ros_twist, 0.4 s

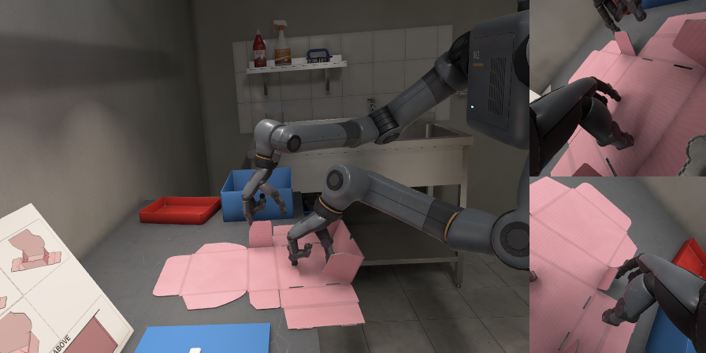R 618 -146 79, -38 -3 -93, 92 9 -38, 46, tips 17 3 123, 27 88 125, 6 44 75, -13 40 66. L 505 16 22, -8 1 -100, -97 23 8, 48, tips 17 -2 123, 27 -90 125, 6 -44 73, -13 -41 65. Base. Camera 475 931 469, 13 -96 -25, -99 -11 -7

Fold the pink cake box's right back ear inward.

right_twist: {linear: {x: -0.004, y: 0.053, z: -0.010}, angular: {x: 0.04, y: -0.19, z: 0.66}}
right_gripper: {position: 0.046}
right_thumb: {thumb_x: 0.000, thumb_y: 0.000, thumb_z: 0.000}
right_index: {index_x: -0.001, index_y: 0.003, index_z: 0.002}
right_middle: {middle_x: 0.000, middle_y: 0.000, middle_z: 0.000}
right_ring: {ring_x: 0.000, ring_y: 0.000, ring_z: 0.000}
left_twist: {linear: {x: -0.011, y: 0.002, z: -0.030}, angular: {x: 0.02, y: 0.08, z: 0.01}}
left_gripper: {position: 0.050}
left_thumb: {thumb_x: 0.001, thumb_y: 0.004, thumb_z: -0.002}
left_index: {index_x: -0.001, index_y: -0.005, index_z: -0.003}
left_middle: {middle_x: 0.000, middle_y: 0.000, middle_z: 0.006}
left_ring: {ring_x: 0.000, ring_y: 0.001, ring_z: 0.007}
cmd_vel: {linear: {x: 0.000, y: 0.000}, angular: {z: 0.000}}
